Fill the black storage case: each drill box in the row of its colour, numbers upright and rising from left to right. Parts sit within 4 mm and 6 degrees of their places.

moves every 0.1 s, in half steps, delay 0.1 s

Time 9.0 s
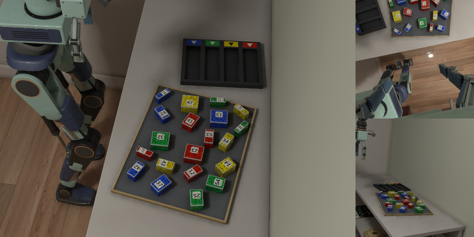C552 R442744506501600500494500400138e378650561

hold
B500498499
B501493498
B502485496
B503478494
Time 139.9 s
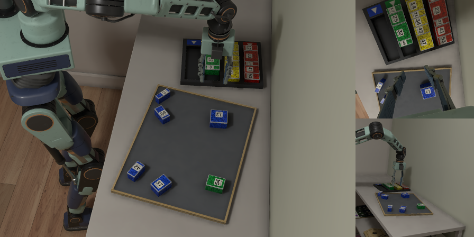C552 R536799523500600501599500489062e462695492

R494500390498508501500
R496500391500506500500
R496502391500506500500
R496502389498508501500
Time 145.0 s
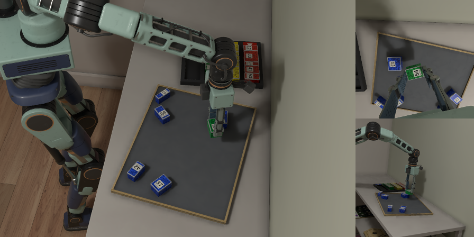C552 R535797480501600500511500401049e452695483

R503500588500570500500e515482526
R503500588502570499500e519474536
R503500588503570501500e520480533
R503498588502570499500e521488529
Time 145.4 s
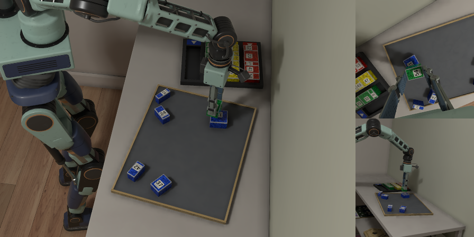C552 R535797499501600500460500408049e455690489

R503500588500572500500e520486533
R503500588500570500500e521492531
R503500590503570501500e524492534
R503504588502570499500e524494534
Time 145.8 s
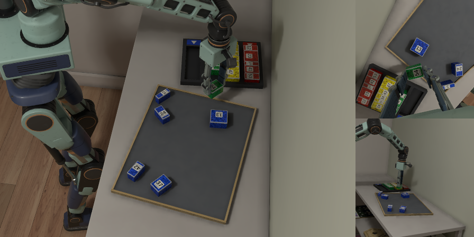C552 R536797519501600499419500441049e460687496

R502506586502570499500e524498534
R502512580502564499500e526504531
R502516567502554499500e524512521
R500518544500536500500e521516512
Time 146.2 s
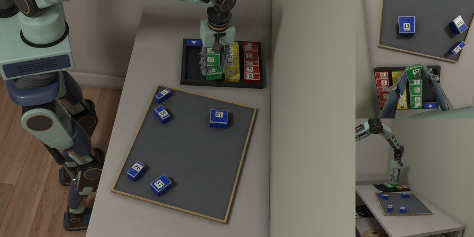C552 R536798537500600500401500488049e465687504

R502518523500518500500e513512506
R501512508502506499500
R500506500502502499500
R499502498
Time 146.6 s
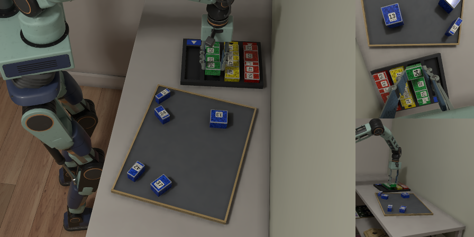C552 R536802544500600500400500505049e468689506

hold
hold
R500500500
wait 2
R500506500
R500514500
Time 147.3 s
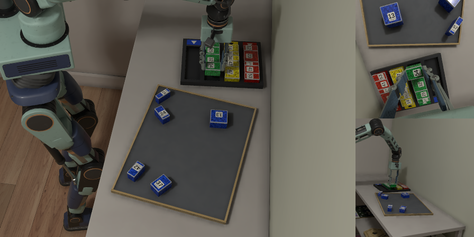C552 R536802543500600501400500506049e468689506

R500522500
R500526500e511520494
R501528502e511526490
R501526502e509526490
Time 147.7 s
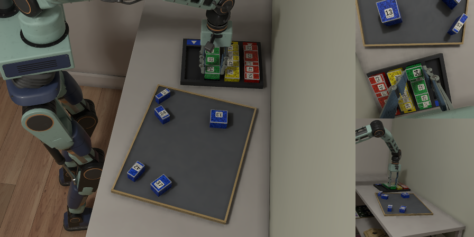C552 R536807543500600501400500506049e470692505

R501522502e506518494
R498516501e506512498
R500508500e504504501
Re503502501
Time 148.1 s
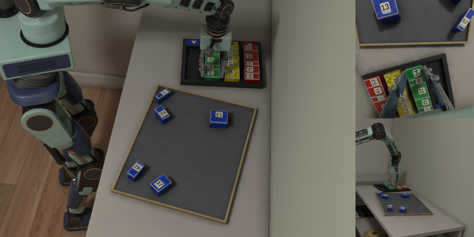C552 R536812544500600501400500506049e471696504

hold
hold
R500500500500500500510
R500500500498500501505
hold
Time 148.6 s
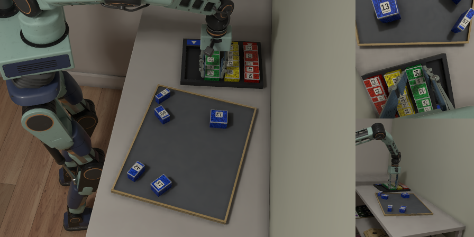C552 R536812544500600501400500506052e472696504

R500500500500500500500
R500498500
R500484500
R499468496500498500500
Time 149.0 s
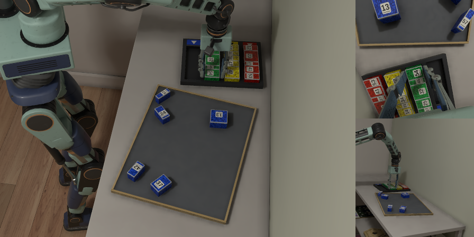C552 R536811544500600500400500506054e472696504

R500458481500482500500
R502456463500466500500
R504464444500448500500
R505472428500434500508
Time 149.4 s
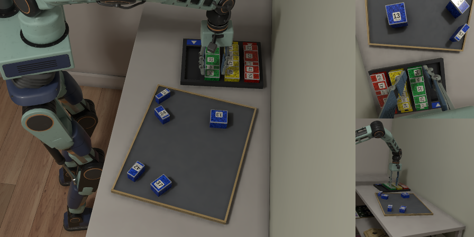C552 R536803540500600500400500493054e468693501

R506484424501428502500
R506492424501428502500
R503498423500426500500
R503500423500426500500
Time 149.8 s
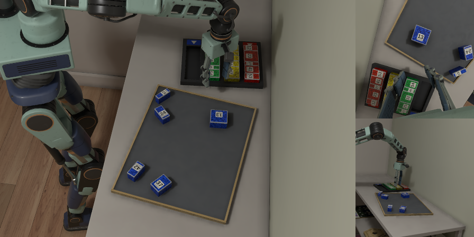C552 R538799524500600501417500445062e462696492

R505504422500426500500
R506508426500428500500
R503512429498432501500
R503514435497438499500
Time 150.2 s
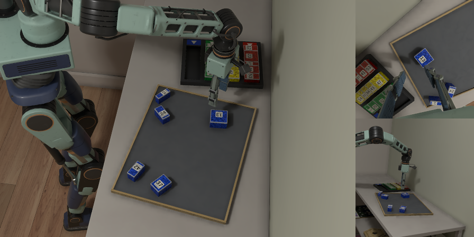C552 R539800507500600501458501409062e458703483

R504516456499456498500
R502516476500476500500
R501512491
R499508498498498501500
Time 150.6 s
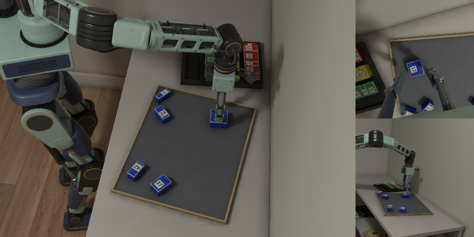C552 R539803497500600501490501401062e456708480

hold
hold
hold
R500514500
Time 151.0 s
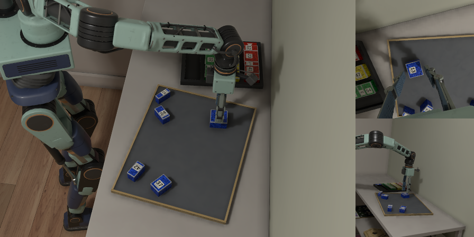C552 R539804497500600500491500400062e457709480

R500526500500498500500
R500530500
R500524500500500500492
R500516500
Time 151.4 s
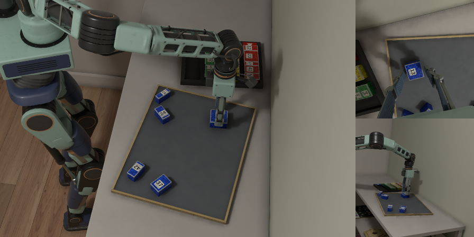C552 R539808497500600500492500400062e458711479

R500510500
hold
hold
R500500500499500498489
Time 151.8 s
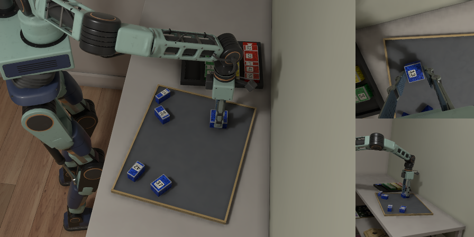C552 R539811497500600500491500400054e458712479

hold
hold
hold
hold
hold
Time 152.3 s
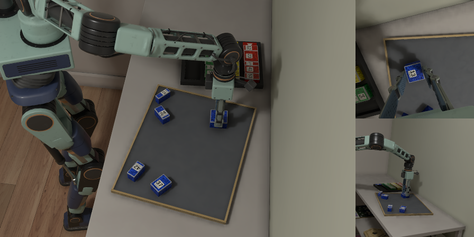C552 R539811497501600500492500400049e458712479

R500484500
R499468503
R497452510500494500500
R495446521501486502500
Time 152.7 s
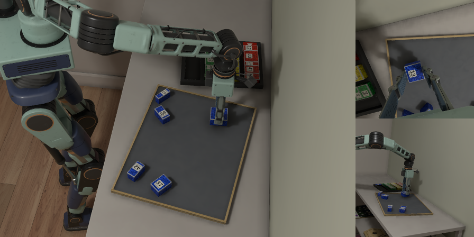C552 R539806497501600500492500400049e457710479

R488452551501470502500
R483466580500452500500
R479482598500442500500
R476492603501438502500
